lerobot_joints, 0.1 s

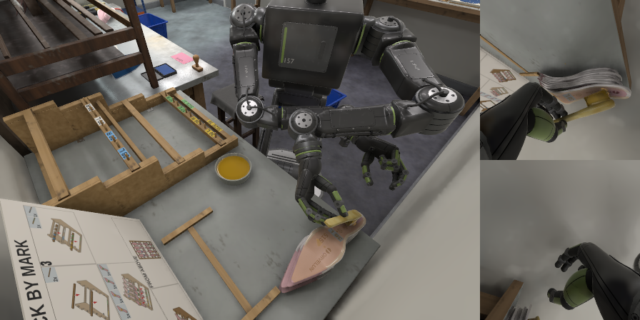R joints 54 -13 -92 89 -22 -62 4, 427 282 869, 96 6 -28, -3 99 11, 40, tips 15 19 124, 23 74 125, 6 75 125, -10 40 66, -21 39 60. L joints 83 22 -95 96 -157 97 156, 595 163 919, 56 82 -7, -56 44 70, 4, tips 12 -37 123, 20 -54 126, 4 -58 126, -13 -60 121, -28 -65 110. Torso joints 334. Base. Camera 901 40 1387, -63 -21 -75, -31 95 -1
{"right_j1.pos": 54.0, "right_j2.pos": -13.5, "right_j3.pos": -92.2, "right_j4.pos": 88.5, "right_j5.pos": -22.1, "right_j6.pos": -61.6, "right_j7.pos": 3.7, "right_grip.pos": 42, "right_thumb_x.pos": 15.3, "right_thumb_y.pos": 19.3, "right_thumb_z.pos": 124.3, "right_index_x.pos": 23.4, "right_index_y.pos": 74.4, "right_index_z.pos": 125.2, "right_middle_x.pos": 6.0, "right_middle_y.pos": 74.6, "right_middle_z.pos": 124.9, "right_ring_x.pos": -9.9, "right_ring_y.pos": 40.0, "right_ring_z.pos": 66.1, "right_little_x.pos": -21.5, "right_little_y.pos": 39.0, "right_little_z.pos": 59.7, "left_j1.pos": 83.5, "left_j2.pos": 21.8, "left_j3.pos": -95.2, "left_j4.pos": 96.2, "left_j5.pos": -157.3, "left_j6.pos": 96.7, "left_j7.pos": 155.5, "left_grip.pos": 4, "left_thumb_x.pos": 11.8, "left_thumb_y.pos": -37.0, "left_thumb_z.pos": 123.2, "left_index_x.pos": 20.5, "left_index_y.pos": -53.7, "left_index_z.pos": 126.1, "left_middle_x.pos": 3.6, "left_middle_y.pos": -57.9, "left_middle_z.pos": 125.7, "left_ring_x.pos": -12.8, "left_ring_y.pos": -59.8, "left_ring_z.pos": 121.3, "left_little_x.pos": -27.9, "left_little_y.pos": -64.7, "left_little_z.pos": 109.6, "t1.pos": 334.1, "forward.pos": 0.0, "left.pos": 0.0, "turn_left.pos": 0.0}

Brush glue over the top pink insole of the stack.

{"right_j1.pos": 53.9, "right_j2.pos": -13.4, "right_j3.pos": -92.2, "right_j4.pos": 88.6, "right_j5.pos": -22.1, "right_j6.pos": -61.6, "right_j7.pos": 3.7, "right_grip.pos": 42, "right_thumb_x.pos": 16.0, "right_thumb_y.pos": 19.4, "right_thumb_z.pos": 124.3, "right_index_x.pos": 23.4, "right_index_y.pos": 74.6, "right_index_z.pos": 125.2, "right_middle_x.pos": 6.0, "right_middle_y.pos": 74.8, "right_middle_z.pos": 124.9, "right_ring_x.pos": -9.9, "right_ring_y.pos": 40.0, "right_ring_z.pos": 66.2, "right_little_x.pos": -21.2, "right_little_y.pos": 39.1, "right_little_z.pos": 59.8, "left_j1.pos": 83.0, "left_j2.pos": 25.5, "left_j3.pos": -95.3, "left_j4.pos": 102.7, "left_j5.pos": -158.0, "left_j6.pos": 99.3, "left_j7.pos": 156.9, "left_grip.pos": 0, "left_thumb_x.pos": 15.0, "left_thumb_y.pos": -49.3, "left_thumb_z.pos": 119.5, "left_index_x.pos": 20.1, "left_index_y.pos": -48.0, "left_index_z.pos": 124.1, "left_middle_x.pos": 3.7, "left_middle_y.pos": -56.6, "left_middle_z.pos": 125.1, "left_ring_x.pos": -12.2, "left_ring_y.pos": -56.5, "left_ring_z.pos": 120.5, "left_little_x.pos": -27.9, "left_little_y.pos": -64.7, "left_little_z.pos": 109.6, "t1.pos": 334.1, "forward.pos": 0.0, "left.pos": 0.1, "turn_left.pos": 0.0}
